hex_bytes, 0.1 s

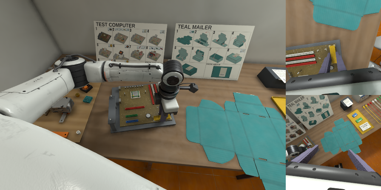R 320 139 110, 14 91 40, 71 19 -68, 128. L 89 496 285, 0 100 0, 14 0 -99, 21. Base. Camera 529, 0 77 64, 100 0 0

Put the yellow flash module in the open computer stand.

800800800800800800000800800800800800800FFF800800800
